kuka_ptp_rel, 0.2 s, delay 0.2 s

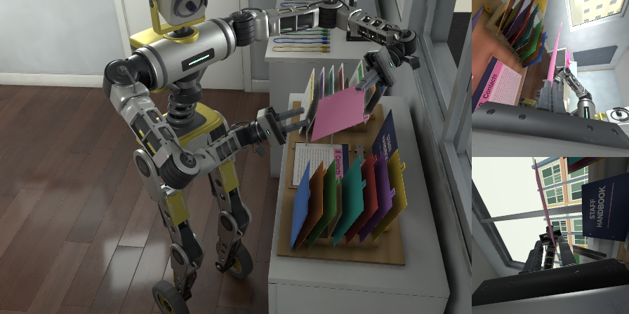R joints 60 7 -112 105 -65 -76 19, 378 152 1072, 70 59 40, 34 22 -91, 30. L joints 93 65 -95 71 -17 84 -25, 480 279 1153, 0 -95 -32, -43 -29 86, 1. Torso joints 468. Base. Camera 1175 -778 1894, -60 51 -62, 67 74 -5

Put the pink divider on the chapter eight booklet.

R: PTP_REL {A1 0.01, A2 -0.01, A3 0.01, A4 -0.06, A5 0.02, A6 0.03, A7 0.05}
L: PTP_REL {A1 -0.54, A2 -0.19, A3 -0.04, A4 -0.88, A5 0.66, A6 1.13, A7 -0.10}
L: GRIP(0.1)
